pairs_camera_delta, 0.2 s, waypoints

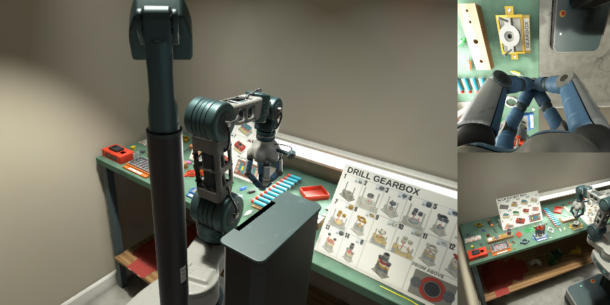R 112 102 1219, -2 91 41, -100 2 -8, 7, tips 0 -13 155, 13 0 155, 0 13 155, -13 0 155. Base. Camera 791, 1 -91 -41

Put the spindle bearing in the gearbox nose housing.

position x=+6 y=+3 z=+2 grip=-7 thumb thumb_x=+0 thumb_y=+6 thumb_z=-3 index index_x=-12 index_y=+0 index_z=-7 middle middle_x=+0 middle_y=-12 middle_z=-7 ring ring_x=+12 ring_y=+0 ring_z=-7 | base forward=+0 left=+0 turn_left=+0.0
